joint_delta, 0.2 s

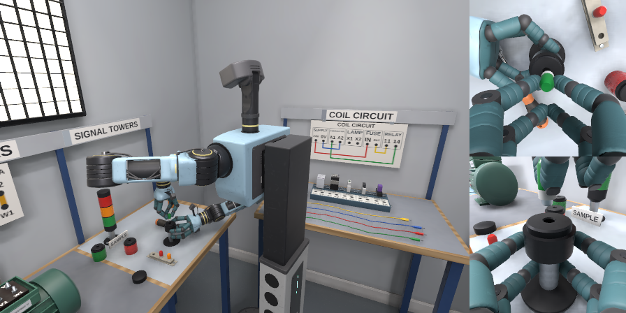R joints 8 15 -64 89 -24 5 128, 356 172 53, 42 90 -12, 91 -42 0, 42, tips 19 -27 130, 19 31 131, -19 18 131, -19 -16 131. L joints 97 53 -112 124 -97 74 150, 376 173 132, 0 0 -100, 20 98 0, 10, tips 19 12 130, 19 -14 130, -19 -5 130, -19 6 130. Torso joints 782. Base. Camera -428 721 674, 58 -76 -29, -80 -61 -2

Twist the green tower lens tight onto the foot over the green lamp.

R503504497508502495503485t500530486i500453475m500455466r500543468 L504492477495491481504490t500491496i500515494m500514493r500486493 T497 B500500500
